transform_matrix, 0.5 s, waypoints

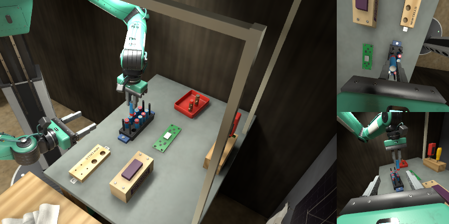R 393 213 233, -39 91 -11, 92 39 0, 75. L 337 407 201, -1 -5 -100, -83 -56 4, 20. Camera 1068 178 903, -63 34 -70, 43 90 6
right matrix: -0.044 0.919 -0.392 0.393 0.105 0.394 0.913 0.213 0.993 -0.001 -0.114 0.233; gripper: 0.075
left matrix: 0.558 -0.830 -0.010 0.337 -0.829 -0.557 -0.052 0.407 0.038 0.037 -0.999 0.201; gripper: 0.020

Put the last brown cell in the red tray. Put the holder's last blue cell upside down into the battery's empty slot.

right matrix: -0.044 0.919 -0.391 0.393 0.106 0.394 0.913 0.213 0.993 -0.001 -0.114 0.233
left matrix: 0.549 -0.836 -0.011 0.329 -0.836 -0.549 0.000 0.412 -0.006 0.009 -1.000 0.146; gripper: 0.001
